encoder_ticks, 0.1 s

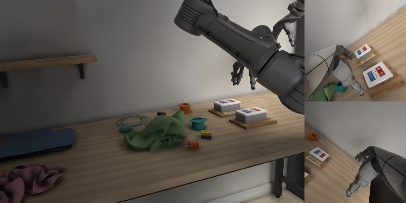R joints 90 68 -40 92 -101 101 -139, 606 -244 343, 0 0 -100, 100 0 0, 104, tips 9 -10 133, 25 112 135, 7 113 135, -11 113 131. L joints 119 52 -97 132 73 -72 108, 549 21 187, 1 0 -100, -100 2 -1, 104, tips 9 11 133, 26 -113 135, 7 -113 135, -11 -44 71. Torso joints 574. Base. Camera -336 789 427, 91 -33 -25, -36 -93 -7
3069,2824,1592,3099,897,3196,464,104,9,-10,133,25,112,135,7,113,135,-11,113,131,3404,2643,947,3553,2881,1229,3282,104,9,11,133,26,-113,135,7,-113,135,-11,-44,71,574,0,0,2048

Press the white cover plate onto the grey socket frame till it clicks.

3069,2824,1592,3098,897,3196,464,104,9,-10,133,25,112,135,7,113,135,-11,113,131,3423,2670,958,3549,2917,1228,3245,104,9,11,133,25,-112,135,7,-113,136,-11,-44,71,574,0,0,2048
